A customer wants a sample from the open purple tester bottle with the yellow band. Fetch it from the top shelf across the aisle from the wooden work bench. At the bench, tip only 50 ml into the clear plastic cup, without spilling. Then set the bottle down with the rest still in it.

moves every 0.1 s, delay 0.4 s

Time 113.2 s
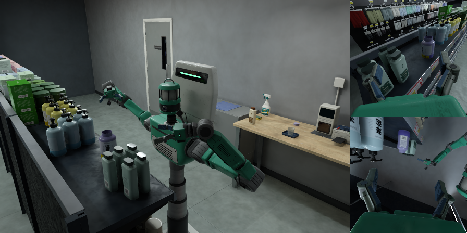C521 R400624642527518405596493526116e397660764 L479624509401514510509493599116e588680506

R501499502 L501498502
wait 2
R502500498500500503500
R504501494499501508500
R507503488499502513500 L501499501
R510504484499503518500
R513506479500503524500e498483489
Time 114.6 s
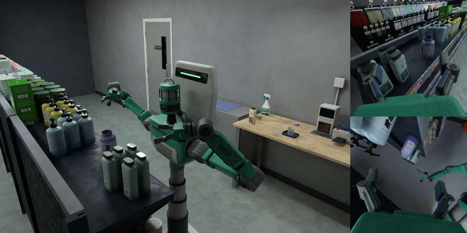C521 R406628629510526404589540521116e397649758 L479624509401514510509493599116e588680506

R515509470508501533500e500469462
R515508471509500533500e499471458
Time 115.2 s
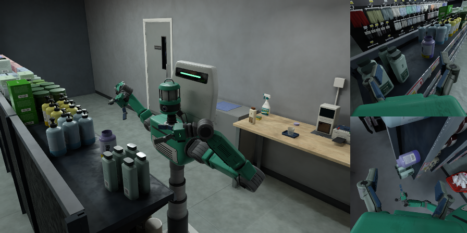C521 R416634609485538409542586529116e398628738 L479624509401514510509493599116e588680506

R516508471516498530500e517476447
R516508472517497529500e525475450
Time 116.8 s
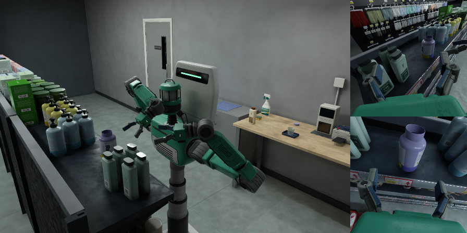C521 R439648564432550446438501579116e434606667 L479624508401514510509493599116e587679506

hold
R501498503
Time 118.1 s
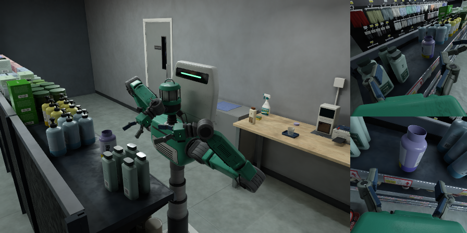C521 R439648564432550446438500578116e434606667 L479624509401514510509493599116e587679506

R468511480500500500500e484515481
R467509479e487515481
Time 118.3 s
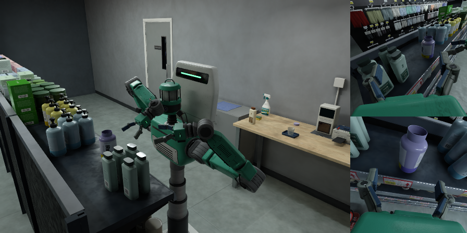C521 R436649562432550446438500579116e433607666 L479624509401514510509493599116e587679506

R470506481500500500500e491513483
R476503484e493512485
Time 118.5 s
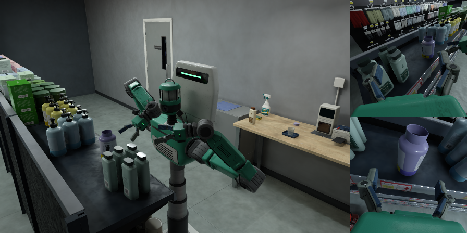C521 R431651559432550447439500579116e430609663 L479624509401514510509493599116e587679506

R480501487e494511486
R485500490
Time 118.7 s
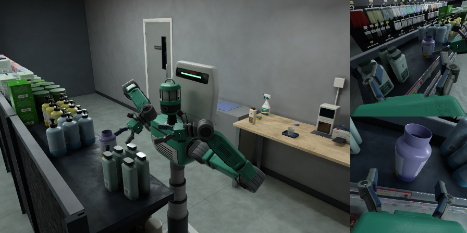C521 R424654554432550447439500579116e427612660 L479624509401514510509493599116e587679506

R488500493
R494499497
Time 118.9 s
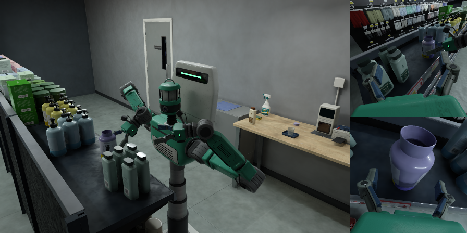C521 R418656549432551448439500579116e425615657 L479624508401514510509493599116e587679506

hold
hold
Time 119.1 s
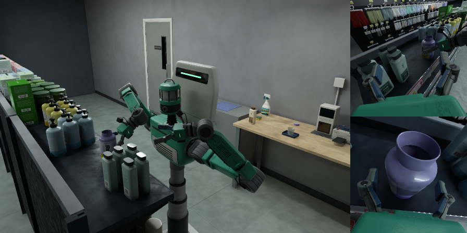C521 R414656546432551447439500579116e424616656 L479624509401514510509493599116e587679506

hold
R500498503500500500460
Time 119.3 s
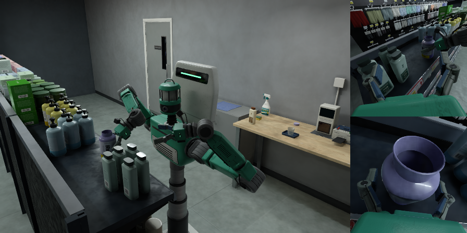C521 R412656545432551447439500579116e423617655 L479624509401514510509493599116e587679506

R500499502500500500460
R500499502500500500460
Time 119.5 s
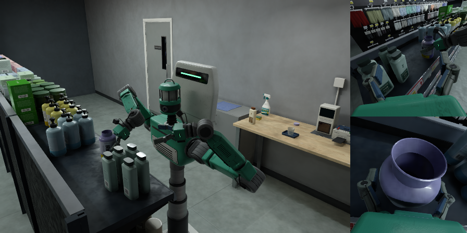C521 R412656544432550447439500579116e424617655 L479624509401514510509493599116e587679506

R500499502500500500460
R500498502500500500460
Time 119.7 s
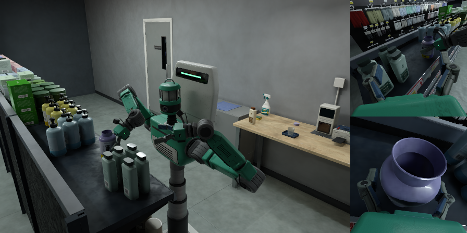C521 R412656545432550447439500579116e423617655 L479624509401514510509493599116e587679506

R500498502500500500490
R501498503499500500490
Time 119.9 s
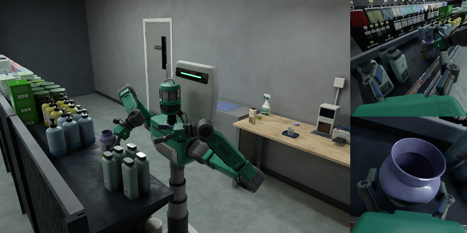C521 R412656545432550447439500579107e424617655 L479624509401514510509493599116e587679506

R501498503499500500490
R501497503
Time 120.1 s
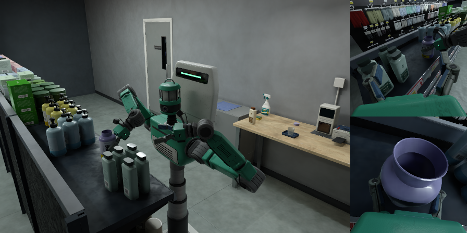C521 R412656544432551447439500579084e424617655 L479624509401514510509493599116e587679506

R502491503
R504483505
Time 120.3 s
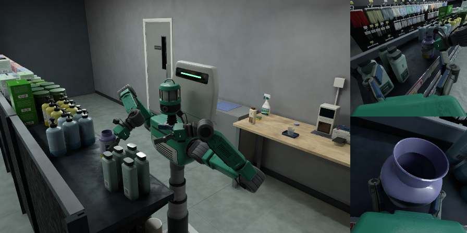C521 R412656544432551447439500579084e424617655 L479624509401514510509493599116e587679506

R508476509500499500500
R513474513e505494506
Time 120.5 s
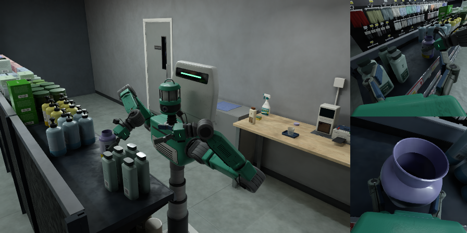C521 R412656545432550447439500579084e424617655 L479624509401514510509493599116e587679506

R520481518e507493507
R525491522e509492508
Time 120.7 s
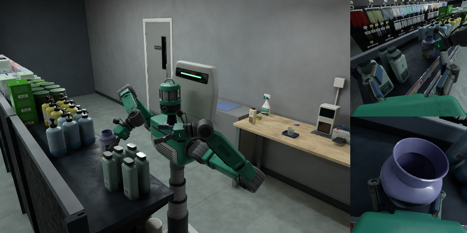C521 R412655545432550447439500579084e424616656 L479624508401514510509493599116e587679506

R524497521e510492507
R519498517e508495504
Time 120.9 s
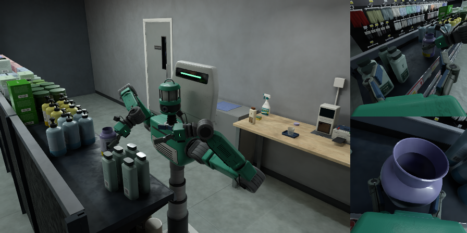C521 R414650546432550447438500579084e425614658 L479624508401514510509493599116e587679506

R511498510
R504498505500500500500
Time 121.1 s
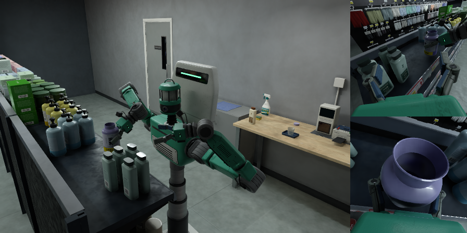C521 R418647550432550446438500578084e426612661 L479624509401514510509493599116e587679506

R500498502
hold
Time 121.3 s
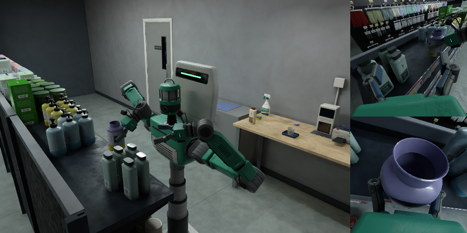C521 R423647554432550446438500578084e428610663 L479624509401513510509493599116e587679506

B499500501
B493501506
